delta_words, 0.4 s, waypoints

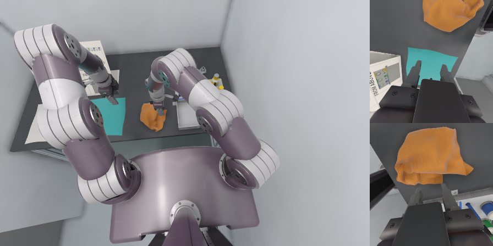R -127 779 429, 0 100 -1, -3 1 100, 48. L -349 686 445, 0 100 0, 10 0 -100, 50. Base. Head -6 66. Camera 854, 0 91 41, 100 0 0

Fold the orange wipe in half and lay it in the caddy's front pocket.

R right 2 down 62 cw 4 L right 0 B500500500
